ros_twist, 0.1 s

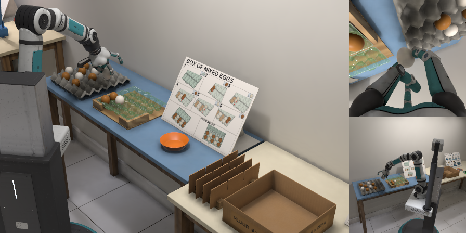R 622 -153 133, 49 -18 -85, 80 -30 52, 104, tips 0 28 100, 28 -9 151, 45 61 146, -45 61 146, -24 -7 151. Base. Camera -1527 -776 1137, 86 12 -50, 14 -99 0

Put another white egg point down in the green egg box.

twist: {linear: {x: -0.211, y: -0.074, z: -0.003}, angular: {x: 0.00, y: -0.02, z: 0.47}}
gripper: {position: 0.103}
thumb: {thumb_x: 0.000, thumb_y: 0.000, thumb_z: 0.000}
index: {index_x: 0.000, index_y: 0.000, index_z: 0.000}
middle: {middle_x: 0.000, middle_y: 0.000, middle_z: 0.000}
ring: {ring_x: 0.000, ring_y: 0.000, ring_z: 0.000}
little: {little_x: 0.000, little_y: 0.000, little_z: 0.000}
cmd_vel: {linear: {x: 0.000, y: 0.000}, angular: {z: 0.00}}
